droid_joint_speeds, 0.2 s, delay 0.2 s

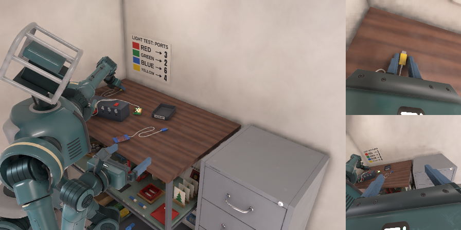R joints 24 33 31 138 -77 83 -5, 345 -204 304, 49 87 -7, 87 -49 -2, 110. L joints 124 69 106 56 103 49 -93, 135 894 17, 44 55 -71, 78 -62 0, 24. Torso joints 258. Base. Camera 462 -916 842, 1 87 -49, 100 1 3

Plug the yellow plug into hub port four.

[0.00, 0.00, 0.00, 0.00, 0.00, 0.00, 0.00, 0.00, 0.01, -0.02, -0.05, 0.02, 0.01, 0.03, 0.02, 1.00, 0.000, 0.000, 0.000, 0.00]
